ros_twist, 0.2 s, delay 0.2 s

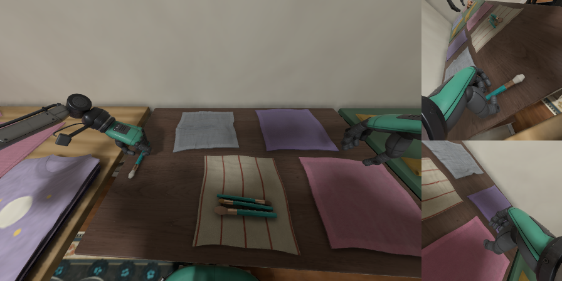R 446 -369 902, 0 -1 -100, 94 35 0, 35, tips 15 22 124, 21 72 125, 4 72 125, -12 73 122, -28 75 109. L 510 270 789, 1 0 -100, 5 100 0, 14, tips 18 -26 106, 17 -68 108, 6 -44 74, -10 -40 66, -21 -39 59. Base. Head 3 32. Camera 210 -19 1193, 68 6 -73, 5 -100 -3

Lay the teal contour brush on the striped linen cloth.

right_twist: {linear: {x: 0.000, y: 0.000, z: 0.000}, angular: {x: 0.00, y: 0.00, z: 0.00}}
right_gripper: {position: 0.036}
right_thumb: {thumb_x: 0.000, thumb_y: 0.000, thumb_z: 0.000}
right_index: {index_x: 0.000, index_y: 0.000, index_z: 0.000}
right_middle: {middle_x: 0.000, middle_y: 0.000, middle_z: 0.000}
right_ring: {ring_x: 0.000, ring_y: 0.000, ring_z: 0.000}
right_little: {little_x: 0.000, little_y: 0.000, little_z: 0.000}
left_twist: {linear: {x: -0.003, y: -0.003, z: -0.041}, angular: {x: 0.00, y: 0.00, z: 0.00}}
left_gripper: {position: 0.015}
left_thumb: {thumb_x: 0.000, thumb_y: 0.000, thumb_z: 0.000}
left_index: {index_x: 0.000, index_y: 0.000, index_z: 0.000}
left_middle: {middle_x: 0.000, middle_y: 0.000, middle_z: 0.000}
left_ring: {ring_x: 0.000, ring_y: 0.000, ring_z: 0.000}
left_little: {little_x: 0.000, little_y: 0.000, little_z: 0.000}
cmd_vel: {linear: {x: 0.000, y: 0.000}, angular: {z: 0.00}}
head: {pan: 0.00, tilt: 0.00}
